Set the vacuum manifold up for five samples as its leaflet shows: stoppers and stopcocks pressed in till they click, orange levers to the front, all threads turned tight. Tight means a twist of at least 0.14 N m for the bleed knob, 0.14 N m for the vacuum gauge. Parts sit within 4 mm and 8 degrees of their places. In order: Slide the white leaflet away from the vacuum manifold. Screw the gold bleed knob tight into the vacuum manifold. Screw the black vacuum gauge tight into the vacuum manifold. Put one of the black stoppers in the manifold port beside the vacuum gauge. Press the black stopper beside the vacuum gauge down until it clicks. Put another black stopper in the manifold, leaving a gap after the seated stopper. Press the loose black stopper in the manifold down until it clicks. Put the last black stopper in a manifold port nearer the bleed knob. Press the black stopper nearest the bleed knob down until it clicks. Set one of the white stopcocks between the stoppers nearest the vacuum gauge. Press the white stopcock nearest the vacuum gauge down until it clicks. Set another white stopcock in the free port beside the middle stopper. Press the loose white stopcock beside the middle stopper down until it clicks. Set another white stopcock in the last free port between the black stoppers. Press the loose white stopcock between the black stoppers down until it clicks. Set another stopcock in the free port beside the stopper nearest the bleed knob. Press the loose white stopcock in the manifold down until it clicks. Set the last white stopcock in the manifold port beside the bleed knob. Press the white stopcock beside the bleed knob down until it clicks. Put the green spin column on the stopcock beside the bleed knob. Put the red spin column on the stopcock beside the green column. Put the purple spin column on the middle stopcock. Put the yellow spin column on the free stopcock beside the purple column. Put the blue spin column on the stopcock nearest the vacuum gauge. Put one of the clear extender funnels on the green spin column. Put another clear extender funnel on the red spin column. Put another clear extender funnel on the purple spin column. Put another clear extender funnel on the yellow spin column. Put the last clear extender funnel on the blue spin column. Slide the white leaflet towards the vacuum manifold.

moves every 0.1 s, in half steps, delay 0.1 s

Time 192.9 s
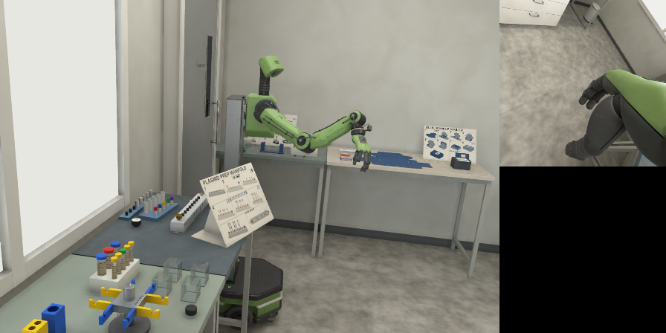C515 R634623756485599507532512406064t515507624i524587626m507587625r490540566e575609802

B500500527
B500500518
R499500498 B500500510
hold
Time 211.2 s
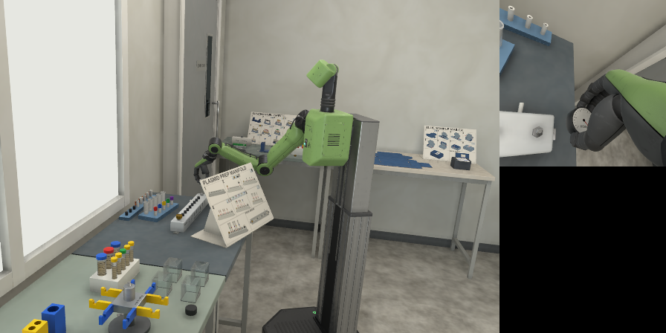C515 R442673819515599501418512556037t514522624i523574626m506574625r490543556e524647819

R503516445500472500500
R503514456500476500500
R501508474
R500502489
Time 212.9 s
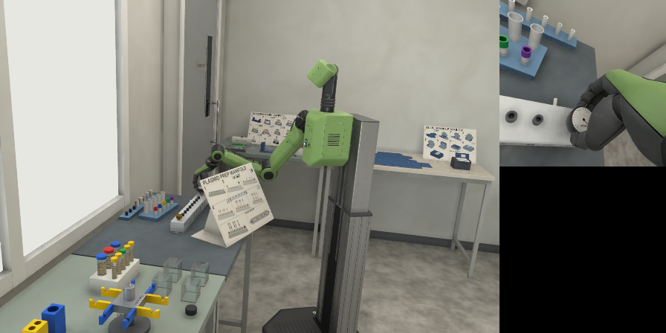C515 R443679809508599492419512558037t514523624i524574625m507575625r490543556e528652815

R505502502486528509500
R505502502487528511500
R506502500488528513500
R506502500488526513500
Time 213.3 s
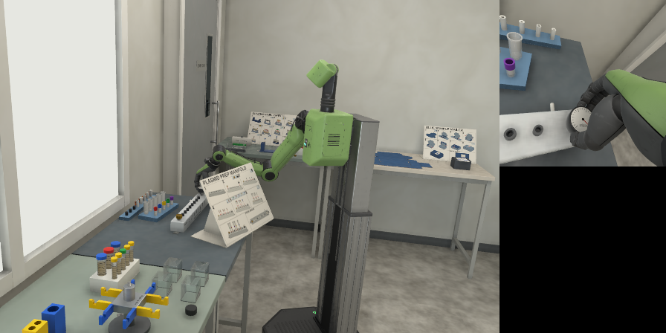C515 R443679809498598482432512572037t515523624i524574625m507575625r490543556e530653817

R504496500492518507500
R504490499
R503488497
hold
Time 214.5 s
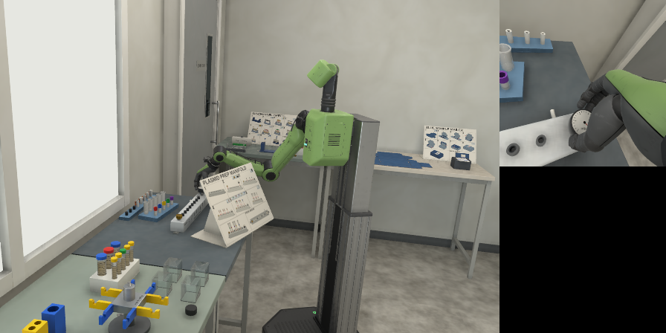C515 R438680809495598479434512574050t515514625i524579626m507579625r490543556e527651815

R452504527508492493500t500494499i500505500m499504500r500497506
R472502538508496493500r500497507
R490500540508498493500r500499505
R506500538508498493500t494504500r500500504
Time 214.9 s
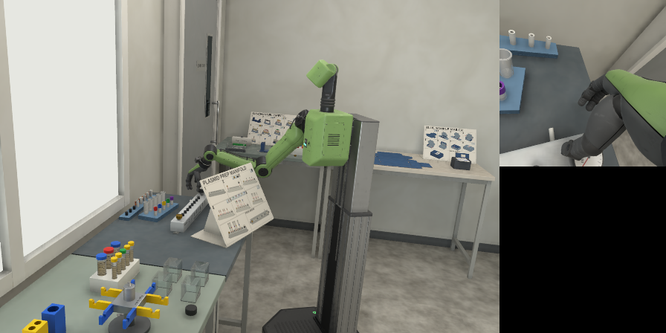C515 R431681815501599484432513572062t524506624i524583626m506583625r490540563e520646815

R516500532508498493500t489503500
R527502522508496493500
R536504510508492493500t485495500r500500501
R538506494508486493500t486490500
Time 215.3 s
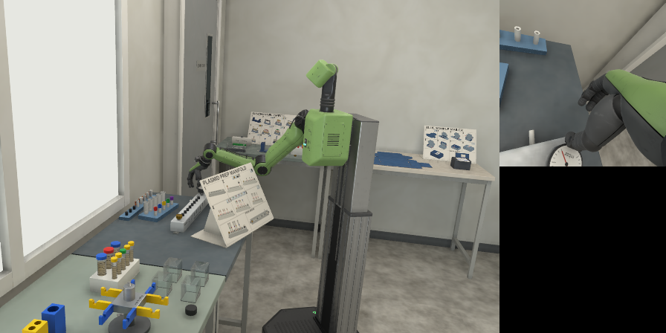C515 R434680821506599489431512571047t516521623i524583626m506583625r490540566e521646818

R535506478506482493500t490485500
R523506464503480497500t497485500
R508502459502480499500t503488500
R493500460500480500500t507493501
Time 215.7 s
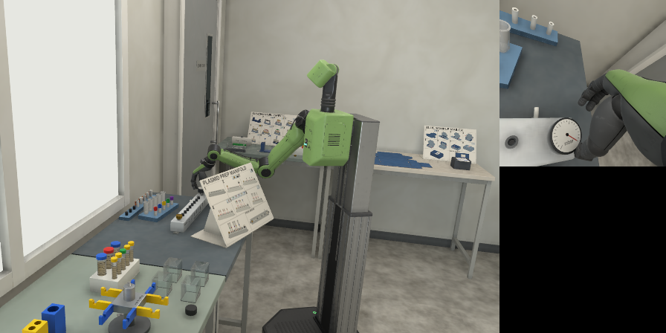C515 R439681815510599493422512561063t503505623i524583626m506583625r490540566e524649816

R482500464500480500500t510498501
R472500476500484500500t511502501
R464500490501490502500t510506501
R464500507501498502500t507509501
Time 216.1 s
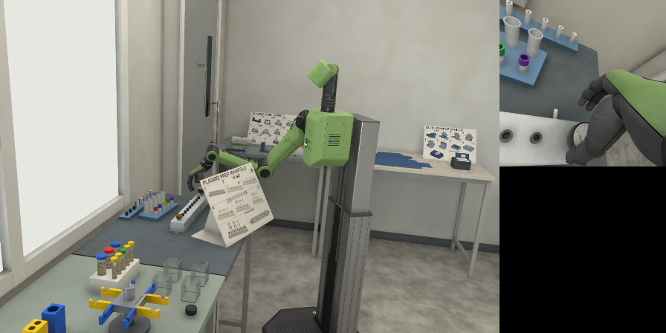C515 R434681809511599494415512552069t516499624i524583626m506583625r490540566e521648812

R470500522500504500500t502511500
R483502534500510500500t499512500
R497502542500516500500t494512500
R516502543500520500500t492509500
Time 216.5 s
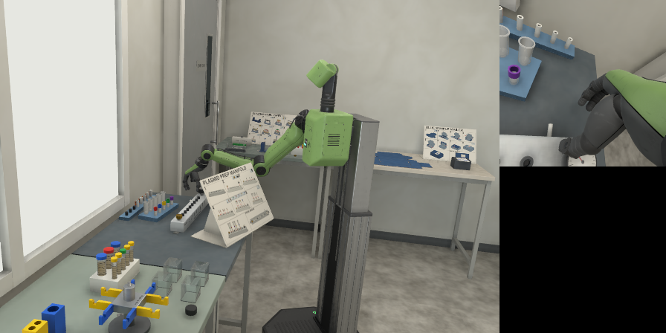C515 R429680815510599493419512558057t526511624i524583626m506583625r490540566e517645813

R532504539502518499500t490504500
R541506523502514499500t488498500
R543508505500510500500t488492501
R537506486500500500500t491487501
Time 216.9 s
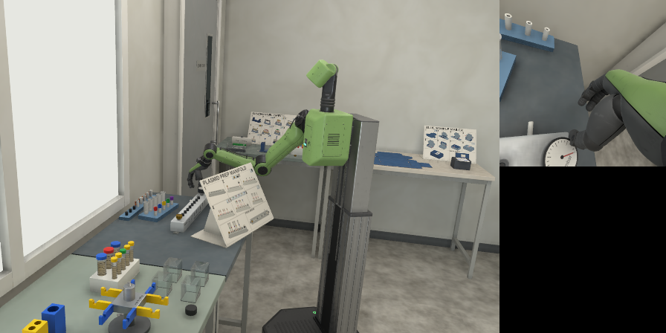C515 R435680820508599492426512567044t513524623i524583626m506583625r490540566e522646818

R529506470502490499500t496484501
R512506459500484500500t503483501
R496502456500480500500t508487501
R479500463500480500500t513493501
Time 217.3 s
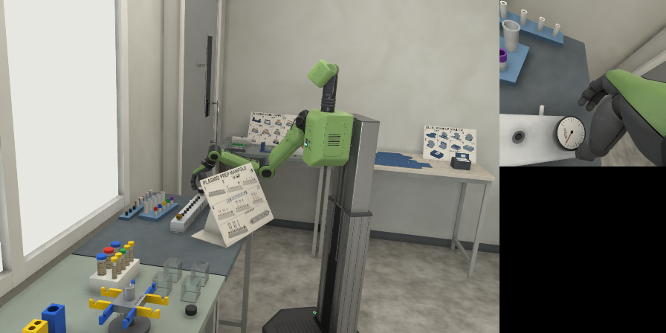C515 R439681813510599493420512558064t504504623i524583626m506583625r490540566e524649815

R469500475500484500500t513500501
R465500492500490500500t511505501
R465500509t507507501
R472500523500506500500t503509501
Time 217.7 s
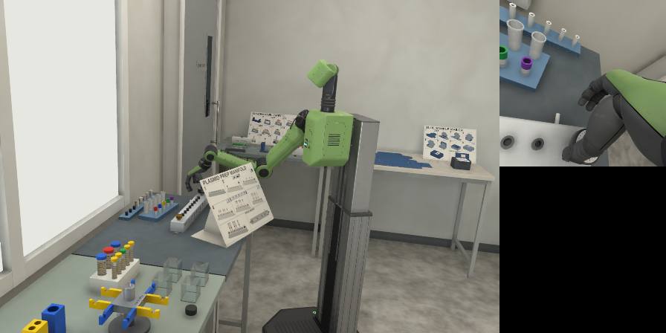C515 R432681810511599494415513551068t520501624i524583626m506583625r490540566e519647812

R483500534501512502500t499511501
R501502542501516502500t495511500
R516502543500518500500t493509500
R531506537502518499500
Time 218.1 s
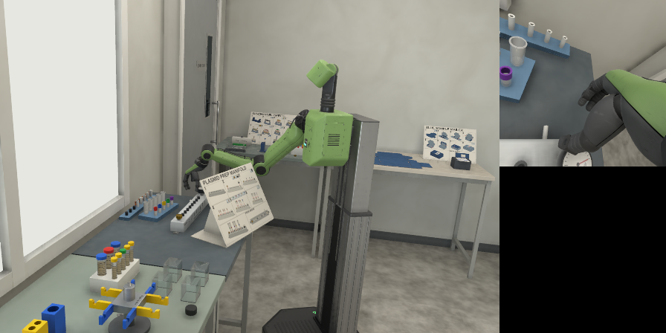C515 R430681817509599492421512561052t527516624i524583626m506583625r490540566e518645815

R539506524502516499500t489498500
R545508506501508497500t486493500
R543508490501500497500t483486501
R537510473501490497500t481479501
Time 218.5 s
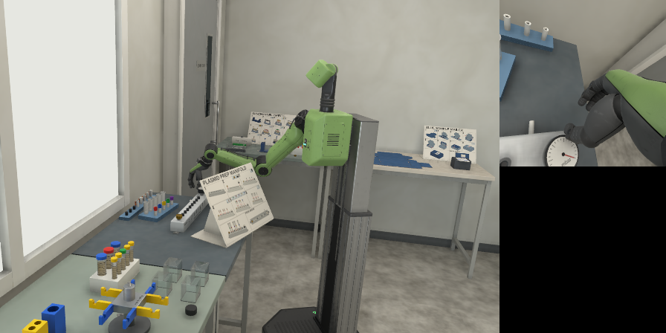C515 R435680819508599491426512566035t527533621i524583626m506583625r490540566e522647818

R529512463501482497500t478471502
R518512457501478497500t476461501
R506512455500476496500t478452501
R498512462500480496500t484443500
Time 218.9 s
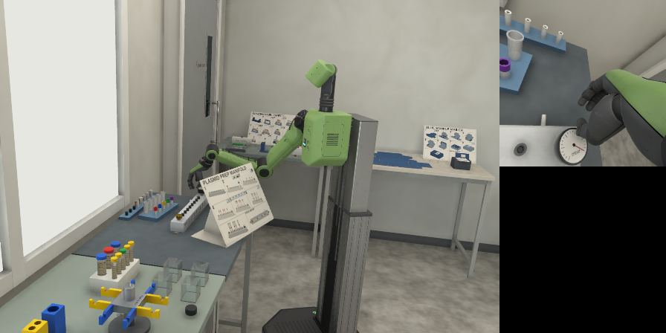C515 R434680813509599493418511556027t507541617i524583626m506583625r490540566e522648814

R493516475501488497500t493440500
R493518492t500443499
R497518508499504498500t511447499
R509516522499514498500t513455499
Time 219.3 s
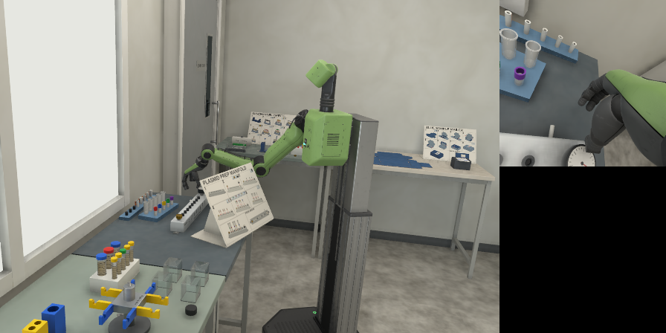C515 R428680812510599494415511551046t493522621i524583626m506583625r490540566e517645812

R521514533499520498500t523462499
R534514534499524498500t522470499
R545514530500524500500t522475497
R553514516500518500500t518480497
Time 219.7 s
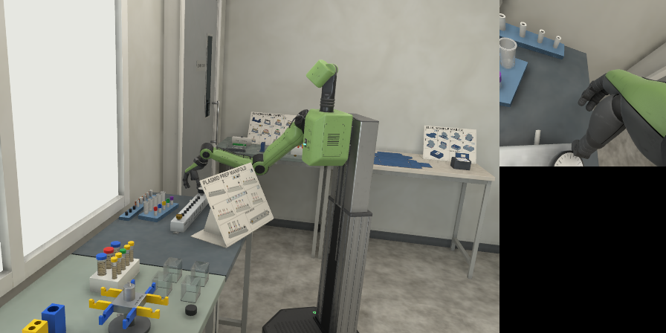C515 R430680819509599492423512562053t516515625i524583626m506583625r490540566e518644816

R556514502502512499500t512482496
R552514485501502497500t508479497
R544516470501492497500t501475499
R531514458501484497500
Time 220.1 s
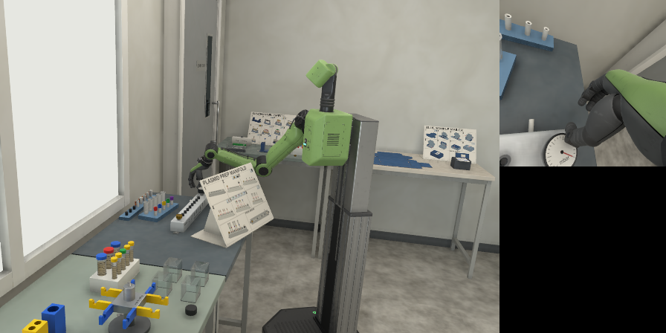C515 R436680819508599492425512565035t527533618i524583626m506583625r490540566e522647817

R524512450501478497500t498466504
R535498450506474493500t499462505
R547484454510470492500t498459506
R546478470512470491500
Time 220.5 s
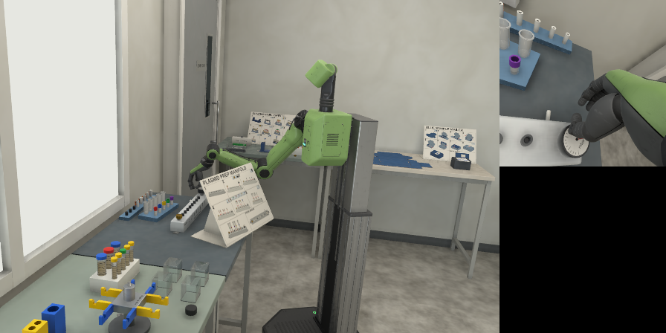C515 R438678810512599496415513551047t531521621i524583626m506583625r490540566e524650814

R533484490513472495500t489479501
R507494502511474496500t492504502
R493502503511474494500t494509503
R492502496511474496500t496509502
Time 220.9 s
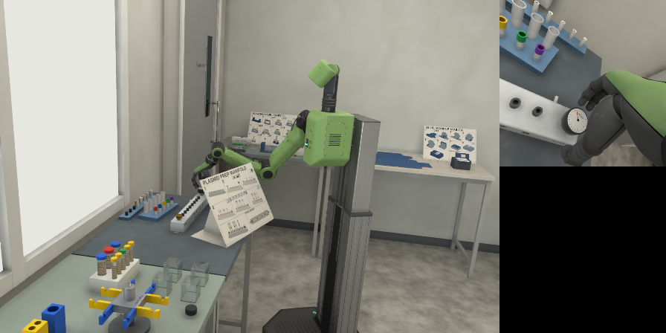C515 R442676810516598508407512534062t517506624i524583626m506583625r490540566e525650814

R502498493512474498500
R506498493512474498500
R503502497512474498500
R499508496510474498500
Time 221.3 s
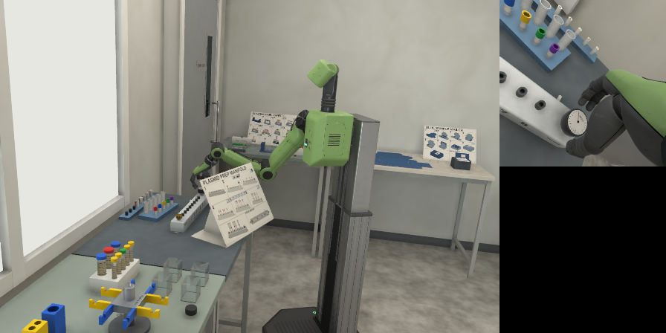C515 R443676809515597519402512516058t515510624i524583626m506583625r490540566e526651813

R499508496510476498500
R500506496510478498500
R501508497509480501500
R501518497504486500500
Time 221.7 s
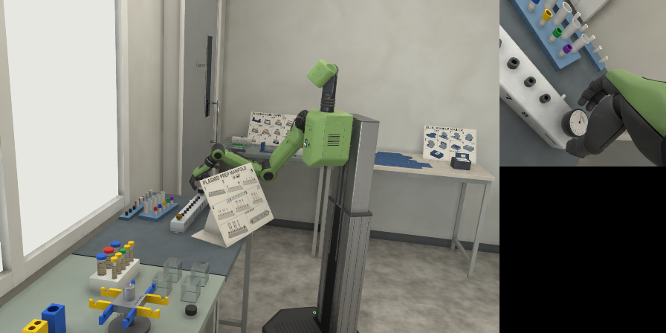C515 R442677809511595529401512500058t515510624i524583626m506583625r490540566e528652813

R502524499502494499500
R500516500
hold
hold
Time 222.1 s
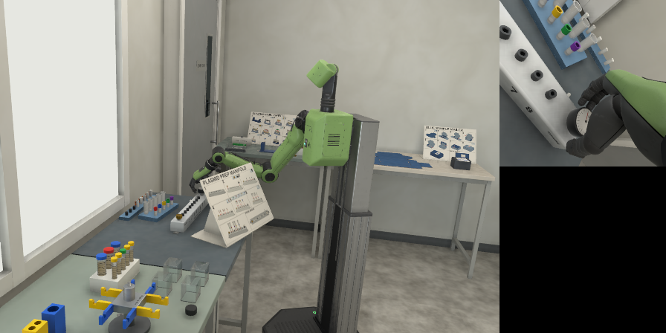C515 R442681809511595530401512498058t515510624i524583626m506583625r490540566e529653812

hold
hold
hold
R497500499
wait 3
R501500502t500508500i500492500m500492500
Rt500511500i500488500m500489500
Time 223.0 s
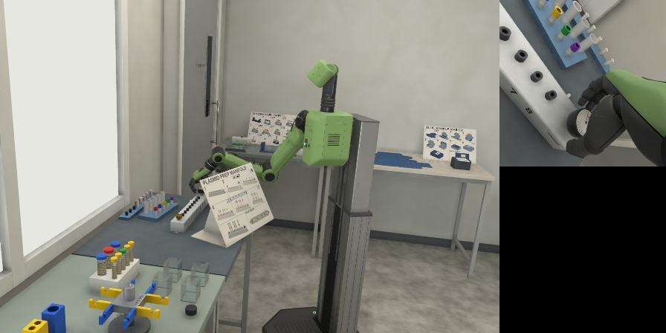C515 R442681809511595530401512498057t515510624i524583626m506583625r490540566e529653812

Rt500501500i499500500m500499500
Rt500507499i499497499m500497499r500500499
Rt501515497i499493498m500493498r500500497
Rt501524495i499486498m500487497
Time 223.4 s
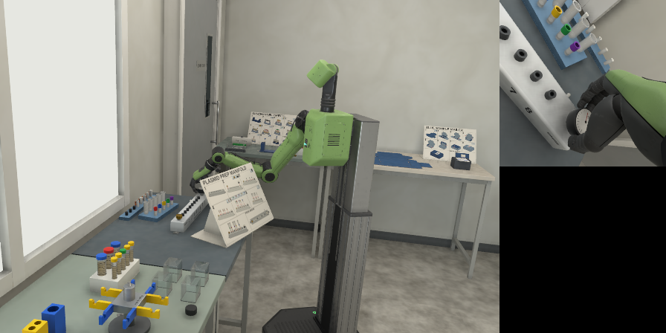C515 R442681809511595530401512498042t515519624i523576625m506576625r490540566e529653812

Rt501522495r500500497
Rt501522495m500489497r500500497
Ri499490498
Rr500500497
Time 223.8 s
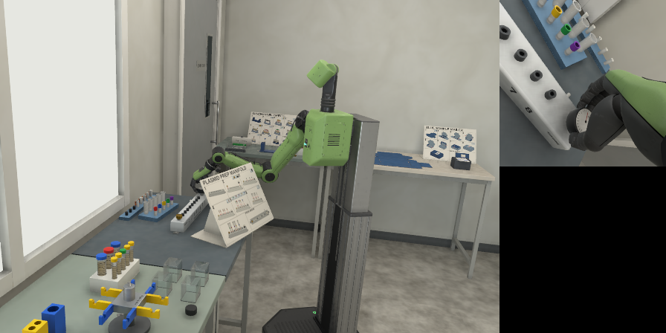C515 R442681809511595530401512498037t516521624i523573625m506573625r490540561e529653813

Rr500501497
R500500500498502501500
R501498502494514500500r500501497
R499498503487526501500
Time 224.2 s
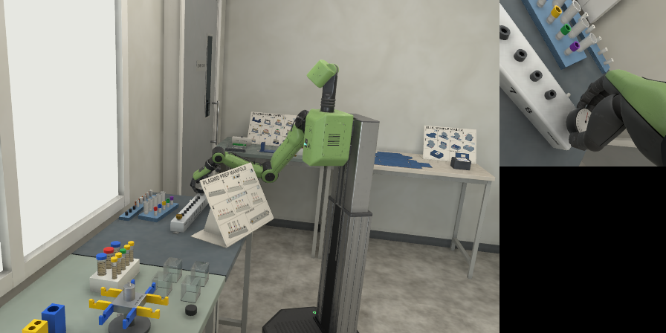C515 R442681809511595529401512499037t515521624i523573625m507573625r490541558e529653813

R500498504485532501500
R500498504485534501500t501515497i499493499m499493498r500501499
R500500504485534501500
R500500504486534503500r500501499
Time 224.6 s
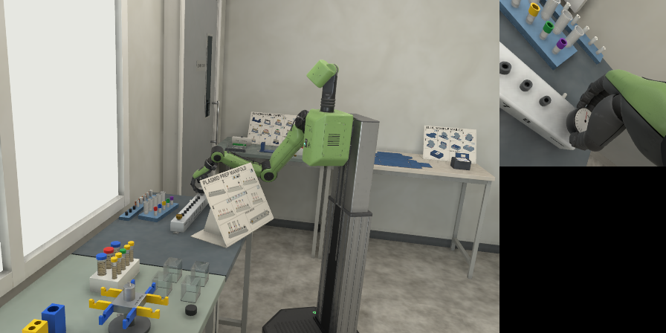C515 R442681809515598515403512521037t515521624i523573625m506573625r490542556e527652813

R501500504485534506500
R501500504485534506500
R501500504487532505500
R501500504488532507500
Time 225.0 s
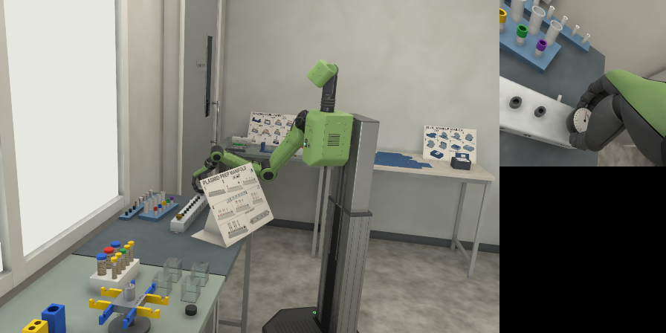C515 R442681809514599501411512544037t515521624i523573625m506573624r490543555e527651814

R503500503486534509500
R503500503486534509500t502518496i499492498m500492498
R503500503486532509500t502520495i499491498m500491498
R503500503487530511500t501521495i499490498
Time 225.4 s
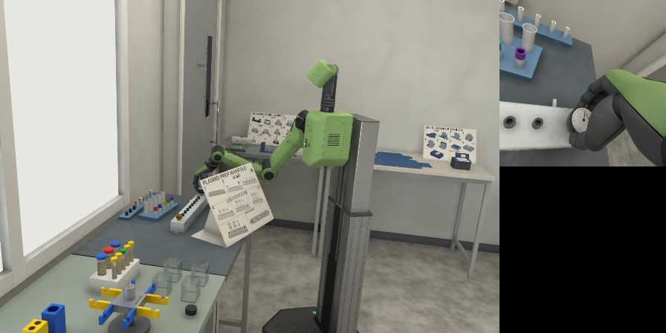C515 R442681810506599488423512563037t516521624i523573625m506573624r490543555e528652816

R503500501492518507500m500491498
hold
hold
Rt500516497i499493499m500493499
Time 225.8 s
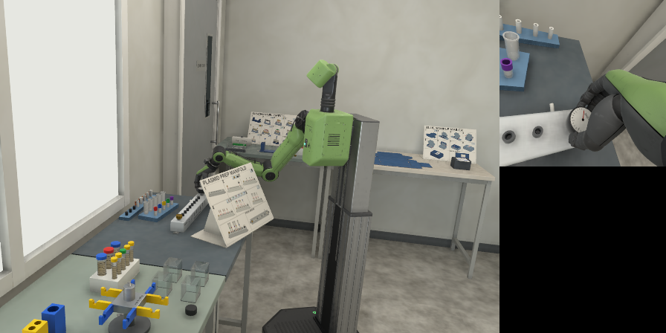C515 R442681810500599483430512571038t516520624i524573626m506573625r490543555e530652816

R500500500500500500500t500505499i500498500m500498500
Rt500499500i500501500m500501500
Rt500498500i500502500m500502500
Rt500497500i500503500m500503500
Rt500497500i500504500m500504500
Rm500502500
Rt499498500m500502500r500499503
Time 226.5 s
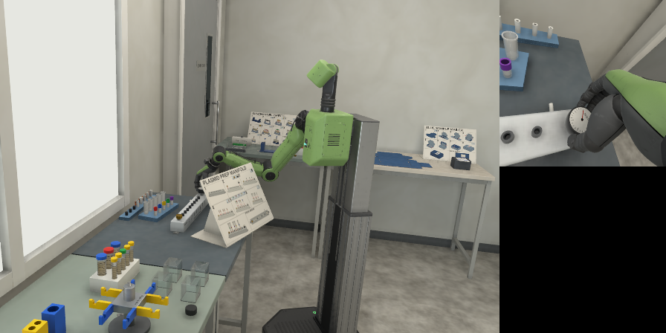C515 R442681810500599483430512570045t516516624i524577626m506577625r490543555e530652816

Rr500497506
Rr500498508
Rm500501501r500499506
Rr500500504
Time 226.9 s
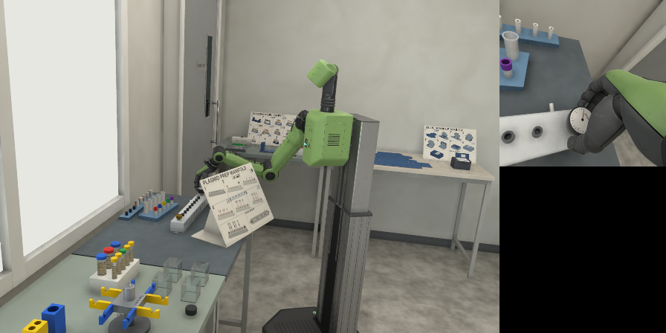C515 R442681810500599483430512570048t515515625i524578625m506578625r490540563e530652816

Rr500500503
R501500497502498499500
R499500498506488493500
R497498497511476489500
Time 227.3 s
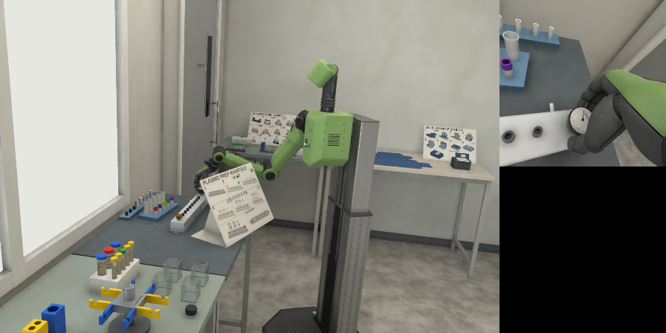C515 R443681810501599484429512569048t515515624i524578625m506579626r490540566e529652816

R496498495514468491500
R498500494514466491500
R499500496514468491500
R499500496514468492500
